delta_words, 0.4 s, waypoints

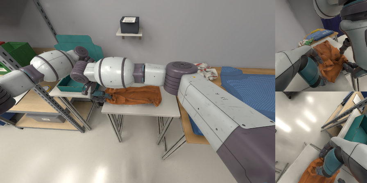R -213 545 427, 64 75 17, -77 63 13, 38, tips 21 27 153, 30 86 155, 6 85 155. L -221 522 552, 17 97 -18, -98 18 4, 55, tips 21 -21 153, 30 -96 155, 5 -96 155. Base. Head 0 48. Camera 585, 0 74 67, 100 0 0

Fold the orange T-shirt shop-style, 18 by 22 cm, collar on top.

R left 7 down 5 away 1 tipaway 0 close 15t500508500i500492500m500493500 L right 2 down 13 tipaway 0 open 1t500500500i500500500m500500500 B500500500
